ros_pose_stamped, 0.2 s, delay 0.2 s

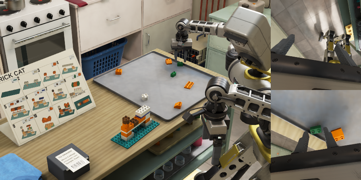R 203 -675 43, 0 0 -100, 100 -7 0, 40. L 319 377 283, 0 0 -100, 0 -100 0, 110. Base. Camera 631 1316 1081, -7 -85 -52, -100 9 0
right_pose: {position: {x: 0.2030, y: -0.6750, z: 0.0428}, orientation: {x: 0.731, y: 0.682, z: 0.000, w: 0.001}}
right_gripper: {position: 0.0400}
left_pose: {position: {x: 0.3186, y: 0.3773, z: 0.2829}, orientation: {x: -1.000, y: 0.000, z: 0.000, w: 0.000}}
left_gripper: {position: 0.1100}
base: {forward: 0.0000, left: 0.0000, turn_left: 0.000}

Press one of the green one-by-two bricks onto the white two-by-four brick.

right_pose: {position: {x: 0.2034, y: -0.6750, z: 0.0304}, orientation: {x: 0.731, y: 0.682, z: 0.000, w: 0.001}}
left_pose: {position: {x: 0.3186, y: 0.3774, z: 0.2829}, orientation: {x: -1.000, y: 0.000, z: 0.000, w: 0.000}}
base: {forward: 0.0001, left: 0.0001, turn_left: 0.000}
